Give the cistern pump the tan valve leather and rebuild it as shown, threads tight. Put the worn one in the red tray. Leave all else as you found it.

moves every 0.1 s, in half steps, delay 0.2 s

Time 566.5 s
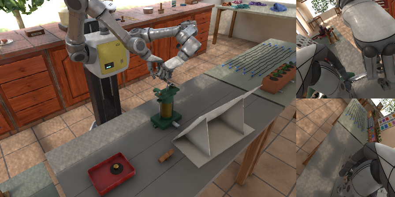C535 R508645513510598485584500555016t516535634i526566636m506567636r489543571e419535503 L519642497475597507579516559000t518461622i520438624m507451568r489453561e564599592

Rt501507498i499496499m500496498r500500498 Lt500494498
Rt501512496i499494498m500494497r500500497 Lt500493498
Rt501514495i499493498m500493497r500500497 Lt500493498
Rt501510496r500500497 Lt500493497i500506496
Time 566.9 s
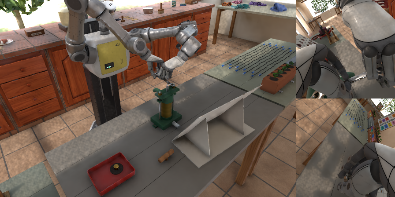C535 R508645513510598485584500555004t517540634i525560635m506561635r489543570e419535503 L519642497475597507579516559000t518461623i520439624m507451568r489453561e564599592

Rt500506498i500498500m500499500r500500497 Lt500493497
Rt499502500i499500500m500501501r500500497 Lt500493498
Rt499502500r500501497 Lt500492498i501506497
Rt499502500r500501497 Lt500492498
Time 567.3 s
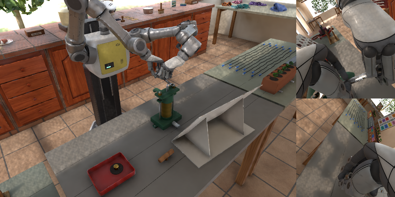C535 R508645513510598485584500555000t518546632i525557634m506557633r489543566e419535503 L519641497475597507579516559001t518462622i519439623m507451568r489453561e564599592

Rt500501500i501500500r500501497 Lt500492497
Rt499499500m500501501r500501498 Lt500495498i501504498
Ri501501501m500502501r500501501 Lt500499500i500501500
Rt499499501r500500503 Lt500501500i500499500
